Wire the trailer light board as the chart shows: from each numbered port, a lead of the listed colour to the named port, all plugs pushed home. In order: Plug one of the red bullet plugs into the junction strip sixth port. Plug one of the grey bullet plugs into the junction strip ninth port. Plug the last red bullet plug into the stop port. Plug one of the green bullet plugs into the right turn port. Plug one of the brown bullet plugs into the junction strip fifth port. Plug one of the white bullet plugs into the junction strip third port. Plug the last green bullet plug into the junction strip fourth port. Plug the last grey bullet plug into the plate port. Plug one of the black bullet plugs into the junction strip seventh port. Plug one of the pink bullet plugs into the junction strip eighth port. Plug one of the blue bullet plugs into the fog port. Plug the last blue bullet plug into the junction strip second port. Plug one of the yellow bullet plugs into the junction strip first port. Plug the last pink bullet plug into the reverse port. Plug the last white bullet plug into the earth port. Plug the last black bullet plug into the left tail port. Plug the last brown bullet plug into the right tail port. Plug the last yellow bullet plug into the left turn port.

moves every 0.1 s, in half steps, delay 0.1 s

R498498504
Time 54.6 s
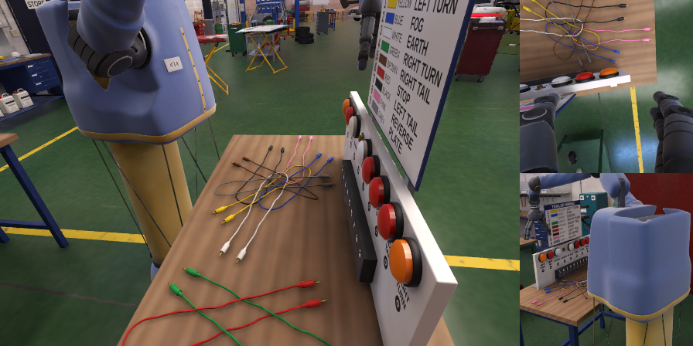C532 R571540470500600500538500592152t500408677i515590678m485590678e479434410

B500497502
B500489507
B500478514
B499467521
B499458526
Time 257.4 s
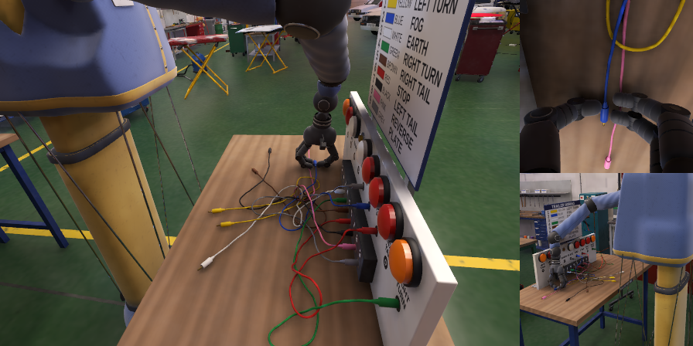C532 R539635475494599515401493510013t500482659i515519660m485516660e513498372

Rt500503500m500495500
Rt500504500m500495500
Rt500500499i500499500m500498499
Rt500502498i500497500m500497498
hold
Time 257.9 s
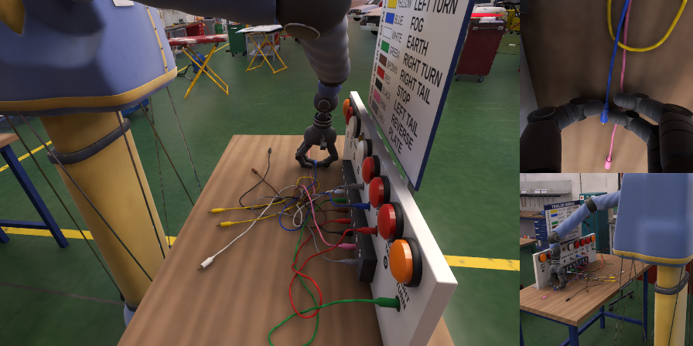C532 R539635475494599515401493510010t500484659i515520659m485513661e513498372

R498496501m500497498
R499490503t500503498m500496498
R499480503t500504498i500497499
R498474501
R498470501t500504498i500498499m500495498
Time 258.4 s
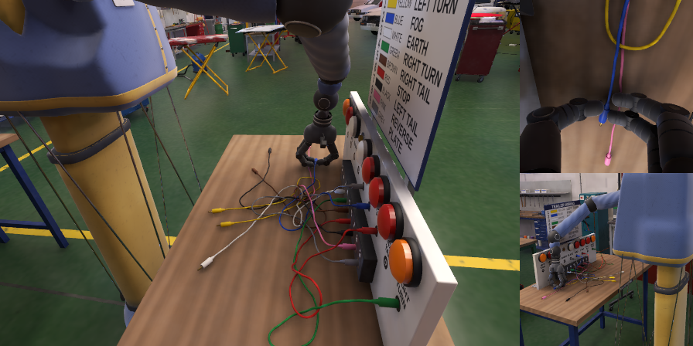C532 R539632475494599515401493510007t500485658i515517659m485512660e513497372

R497466504t500505498i500498500e504476498
R497466504t500505497m500494497
R499472503t500506497i500498500m500493497
R498482501t500507496i500497499m500492496
hold
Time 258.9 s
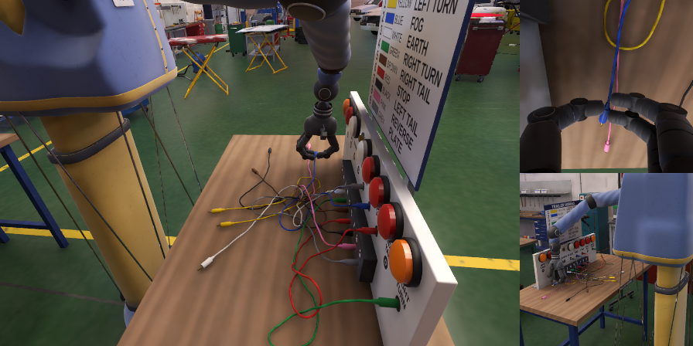C532 R539625475495599515401493510005t500486658i515514658m485513660e513491370

hold
R499498503t500507496
hold
Ri500498499m500491496
R498496501
R495486496499504498500
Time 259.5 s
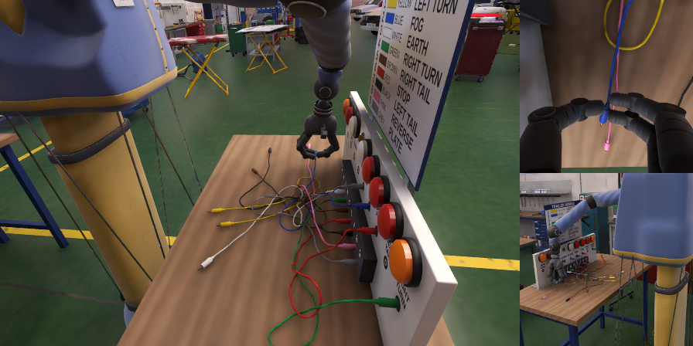C532 R539624475494599515401493510004t500486658i515513658m485513661e513491370

R494474489499510498500
R490470478499528498500
R488474470498550496500
R486480465497562495500
R485482463497566495500e482504458
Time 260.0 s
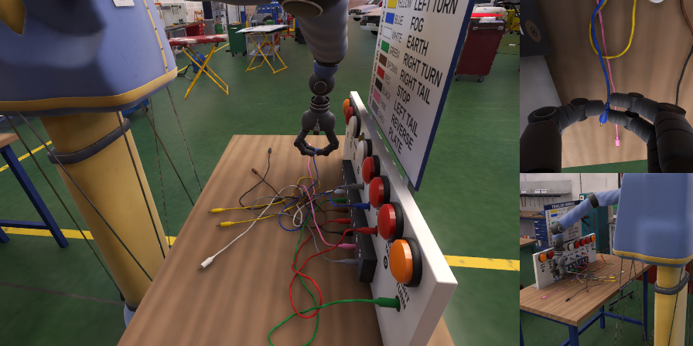C532 R537618468502599514409496541004t500486659i515513658m485512661e510491360

R483486464495568496500
R483490464494568497500
R485492463494568497500
R486494462494568497500
R485498463492568498500e500504500
